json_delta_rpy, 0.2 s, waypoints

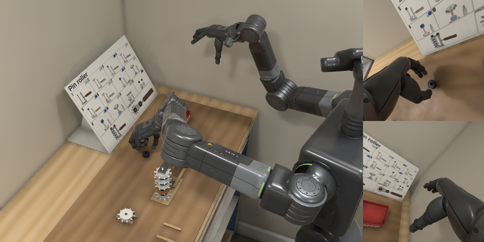R 598 -184 331, 38 0 -92, 92 0 38, 96, tips 15 -12 123, 21 106 124, 4 106 125, -13 107 122, -28 104 102. L 629 124 62, 0 1 -100, -80 -59 -1, 40, tips 15 -19 124, 23 -74 125, 6 -74 126, -10 -40 66, -21 -39 60. Base. Camera -148 914 1100, 47 -61 -64, -78 -62 1

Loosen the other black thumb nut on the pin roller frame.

{"right": {"position": {"x": -0.3, "y": 0.3, "z": 0.2}, "rotation": {"roll": -0.1, "pitch": 0.0, "yaw": 0.0}, "thumb": {"thumb_x": -0.1, "thumb_y": 0.1, "thumb_z": 0.0}, "index": {"index_x": 0.0, "index_y": -0.1, "index_z": 0.0}, "ring": {"ring_x": 0.0, "ring_y": -0.1, "ring_z": 0.0}}, "left": {"position": {"x": -0.4, "y": -0.1, "z": 40.9}, "rotation": {"roll": 0.0, "pitch": 0.1, "yaw": -9.0}, "thumb": {"thumb_x": 0.1, "thumb_y": 0.3, "thumb_z": -0.1}, "middle": {"middle_x": 0.0, "middle_y": 0.1, "middle_z": 0.0}, "ring": {"ring_x": 0.0, "ring_y": 0.3, "ring_z": 0.6}, "little": {"little_x": 0.4, "little_y": 0.3, "little_z": 0.1}}, "base": {"forward": -0.1, "left": 0.0, "turn_left": 0.0}}
